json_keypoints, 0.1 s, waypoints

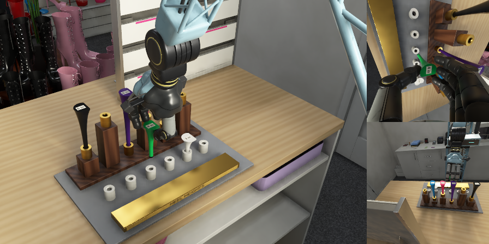R 745 -2 180, 38 -3 -92, 92 13 38, 34, tips 0 -27 176, 30 23 177, 0 31 179, -30 23 177. Camera 34 353 736, 70 -44 -57, -51 -86 3
{"arm": {"points": [699.0, 1.7, 291.2, 720.0, -5.8, 170.2, 770.0, 1.4, 190.7], "thumb": [0.0, -27.0, 175.8], "index": [30.3, 22.7, 177.0], "middle": [0.0, 30.8, 178.6], "ring": [-30.3, 22.5, 177.2]}}

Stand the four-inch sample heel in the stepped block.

{"arm": {"points": [709.4, -18.7, 332.2, 736.6, -25.1, 213.8, 773.3, -19.8, 228.7], "thumb": [0.0, -20.1, 173.8], "index": [30.3, 21.9, 177.0], "middle": [0.0, 20.8, 176.6], "ring": [-30.3, 21.7, 177.2]}}
